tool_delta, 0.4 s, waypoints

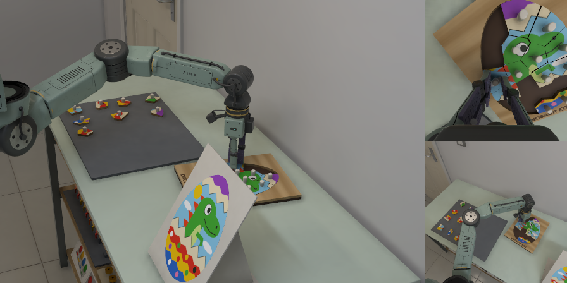R 82 909 1590, 0 100 0, -25 0 -97, 20. Base. Camera 1766, 1 47 88, 100 -2 0

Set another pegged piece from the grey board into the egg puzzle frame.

R480482460500500516506 B500500500
